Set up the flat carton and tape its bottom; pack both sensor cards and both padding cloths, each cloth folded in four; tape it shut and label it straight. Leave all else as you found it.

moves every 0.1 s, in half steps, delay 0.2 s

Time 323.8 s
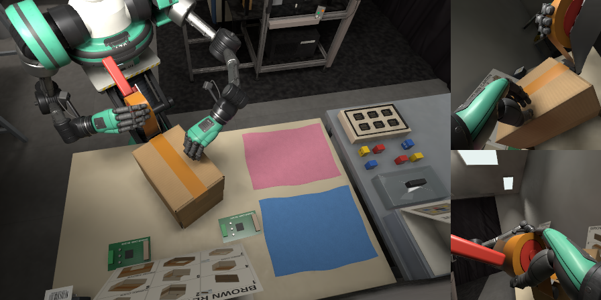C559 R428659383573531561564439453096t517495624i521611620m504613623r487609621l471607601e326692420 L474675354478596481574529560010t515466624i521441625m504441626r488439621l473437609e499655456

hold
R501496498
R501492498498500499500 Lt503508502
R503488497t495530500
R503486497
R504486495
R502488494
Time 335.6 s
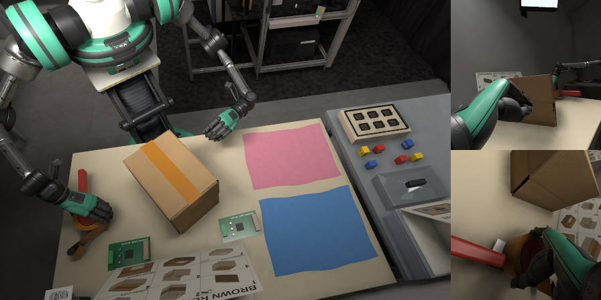C559 R384717315482595476598520506096t516494624i522611620m505612624r488608621l471607601e309665379 L482698387423550461510570571000t515458624i522448626m504450625r488449622l472447610e488681495

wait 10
Ri498490503
hold
hold
hold
hold
hold
Lt501496499i499503499
hold
hold
Li500503499
Lt500497499
hold
hold
hold
hold
hold
hold
hold
hold
hold
R500500500t497529501i497491502r500492502 Lt501496499i499503499
R500502500
R500504503
R500504503
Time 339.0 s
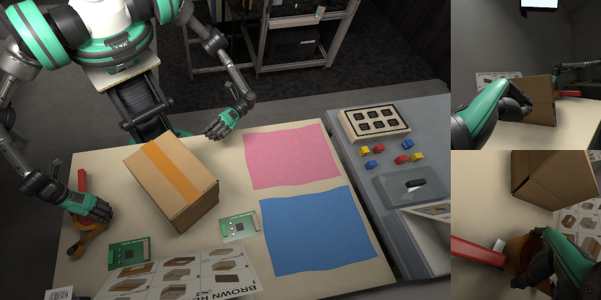C559 R383717315482595476598520506096t516494624i522611620m505612624r488608621l471607601e309665379 L482697388423550461510570571000t514458624i521448626m504450625r488449622l472447610e488681496

R500506503 Lt501497499i500503499
R500506500
R502506501
R502506501
R502506501
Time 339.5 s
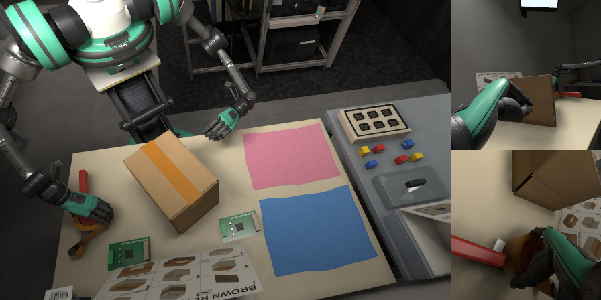C559 R383719315482595476598520506096t516494624i521611619m505612623r488608621l471607601e309665380 L482697388423550461510570571000t514458624i521448626m504450625r488449622l472447610e488681496

R499506502
R499506502
R499496502
hold
hold
